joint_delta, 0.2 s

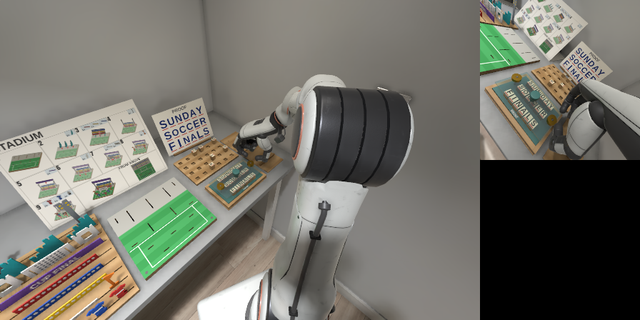R joints 32 9 111 25 67 -114, 545 -145 69, -1 0 -100, 75 66 -1, 15, tips 24 41 154, 25 92 156, 9 62 105, -14 57 94, -30 56 84. Torso joints 370. Camera 17 124 637, 66 -27 -70, -38 -92 0

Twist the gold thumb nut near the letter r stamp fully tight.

R502519488490536441499t500500500i500500500m500500500r500500500l500500500
